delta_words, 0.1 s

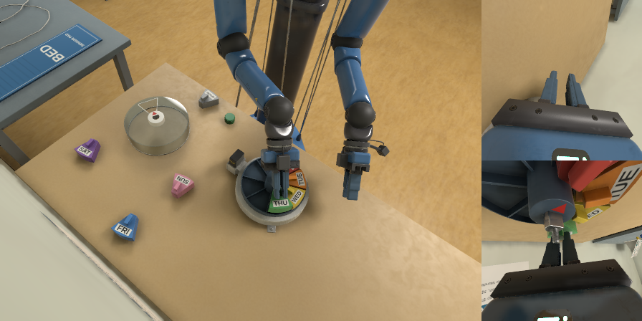R 160 770 366, 9 69 -71, 99 0 13, 11. L 363 787 377, -5 60 -80, -2 -80 -60, 21. Base. Camera 1677, 6 85 52, 100 -7 0

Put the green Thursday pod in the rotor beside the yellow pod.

R right 1 down 3 tipaway 0 close 11 L right 0 B500500500
